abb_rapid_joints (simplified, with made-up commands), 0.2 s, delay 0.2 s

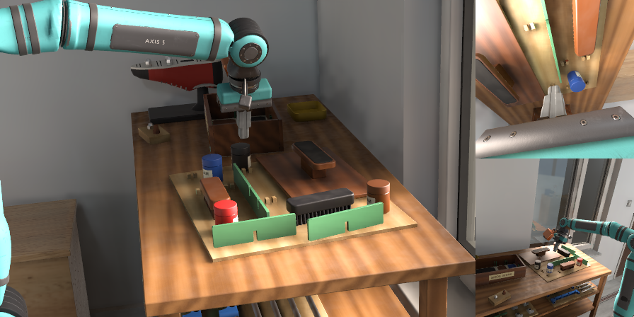R joints 19 -1 103 19 77 -89, 643 -129 946, 13 29 -95, -91 41 0, 0. Base. Camera -364 -1482 1472, 56 76 -33, 79 -61 -7
MoveAbsJ [19.2,-0.7,103.1,18.8,76.5,-89.3], v10, fine, tool0;
g_MoveTo 0.0;
Set_base [0.0,0.0,0.0];

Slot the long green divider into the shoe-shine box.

MoveAbsJ [19.3,-0.2,105.5,19.0,73.9,-90.3], v100, fine, tool0;
g_MoveTo 30.0;
Set_base [0.0,-0.1,0.0];
